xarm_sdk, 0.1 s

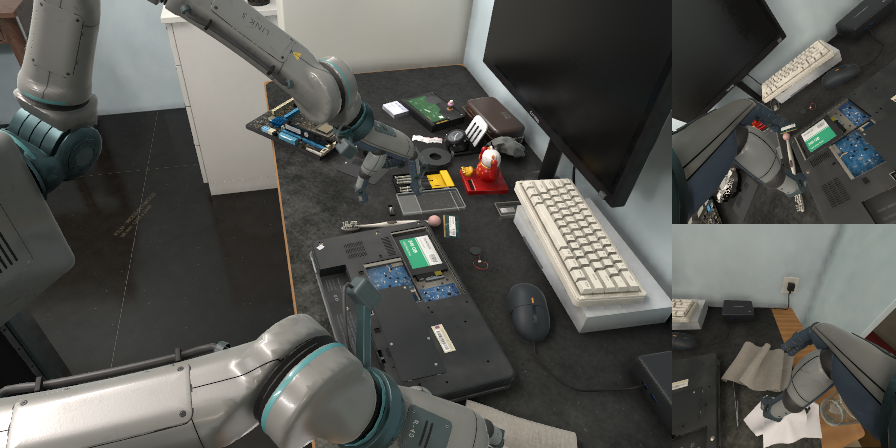R 724 88 197, -1 43 -90, 100 3 0, 76, tips 15 2 122, 24 93 122, 7 93 123, -9 31 78, -19 32 70. L 509 460 159, 0 0 -100, -75 -66 0, 77, tips 15 -1 122, 24 -94 122, 6 -94 123, -8 -32 78, -18 -32 70. Camera 736 -168 691, -34 65 -67, 89 46 -1
right.set_servo_cartesian([723.9, 87.7, 196.6, 179.9, -25.6, 91.6])
right.set_gripper_position(698)
right.move_thumb(15.2, 1.8, 121.8)
right.move_index(23.7, 93.1, 121.8)
right.move_middle(6.7, 93.4, 123.0)
right.move_ring(-8.6, 31.4, 77.9)
right.move_little(-18.5, 32.2, 70.1)
left.set_servo_cartesian([509.2, 460.4, 158.8, -179.9, 0.2, -48.4])
left.set_gripper_position(707)
left.move_thumb(14.9, -1.3, 122.4)
left.move_index(23.6, -93.6, 122.0)
left.move_middle(6.2, -93.9, 123.1)
left.move_ring(-8.3, -31.5, 78.5)
left.move_little(-18.1, -32.1, 70.5)

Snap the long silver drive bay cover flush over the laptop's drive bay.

right.set_servo_cartesian([724.3, 87.3, 196.3, 179.9, -25.7, 91.6])
right.set_gripper_position(702)
right.move_thumb(15.1, 1.6, 121.7)
right.move_middle(6.7, 93.6, 123.0)
right.move_ring(-8.6, 30.5, 76.9)
right.move_little(-18.3, 32.4, 70.6)
left.set_servo_cartesian([539.5, 414.2, 144.8, -180.2, 0.8, -48.9])
left.set_gripper_position(713)
left.move_thumb(15.0, -0.8, 122.3)
left.move_index(23.5, -93.7, 122.2)
left.move_middle(6.2, -94.3, 123.1)
left.move_ring(-8.2, -31.2, 77.5)
left.move_little(-17.9, -32.3, 70.9)
